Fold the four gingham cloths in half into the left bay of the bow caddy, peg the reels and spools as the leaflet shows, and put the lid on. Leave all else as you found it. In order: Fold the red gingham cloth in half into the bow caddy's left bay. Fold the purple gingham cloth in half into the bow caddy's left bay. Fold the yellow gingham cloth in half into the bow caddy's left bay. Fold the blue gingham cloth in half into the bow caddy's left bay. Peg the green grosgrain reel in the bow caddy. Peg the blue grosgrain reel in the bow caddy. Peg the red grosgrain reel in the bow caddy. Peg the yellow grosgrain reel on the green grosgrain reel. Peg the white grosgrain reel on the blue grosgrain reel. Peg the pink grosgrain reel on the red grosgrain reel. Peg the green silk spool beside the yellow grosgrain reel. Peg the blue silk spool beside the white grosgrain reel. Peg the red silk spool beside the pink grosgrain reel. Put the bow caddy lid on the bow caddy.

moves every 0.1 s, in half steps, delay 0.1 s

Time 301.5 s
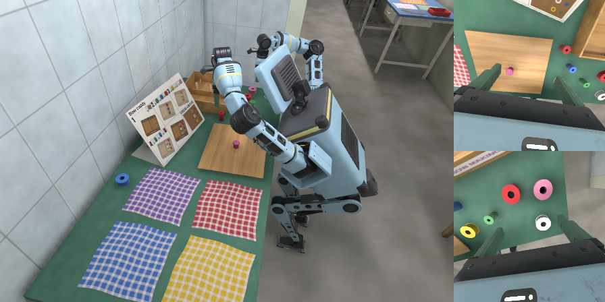C543 R553691627500600501530499595110e628650635 L496671525500600500531500595110e521651460

hold
E490507
E465524
E434545
E412559
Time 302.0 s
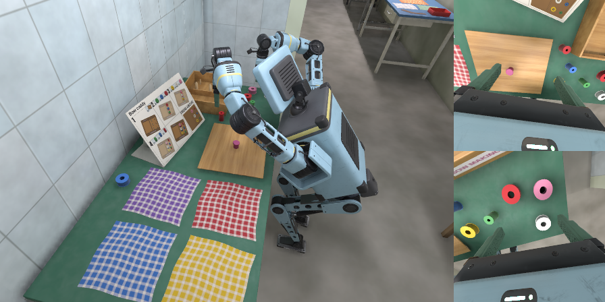C543 R553691627500600501530499595110e628650635 L496671525500600500531500595110e521651460

E409561
E428549
hold
hold
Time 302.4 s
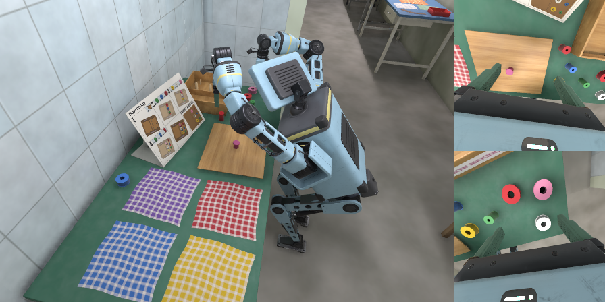C543 R553691627500600501530499595110e628650635 L496671525500600500531500595110e521651460

hold
hold
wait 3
E506499
E523497
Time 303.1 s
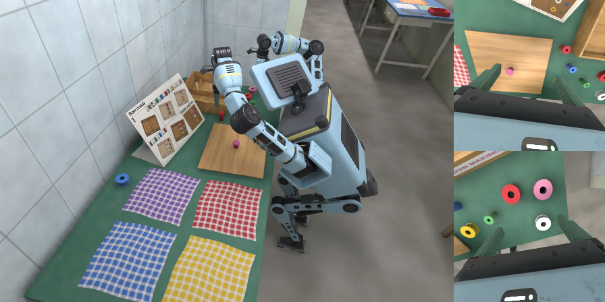C543 R553691627500600501530499595110e628650635 L496671525500600500531500595110e521651460

E551493
E583489
E613486
E636483
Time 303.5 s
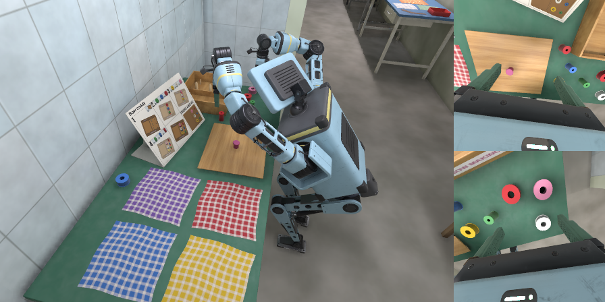C543 R553691627500600501530499595110e628650635 L496671525500600500531500595110e521651460

E651481
E655481
E650481
E634483
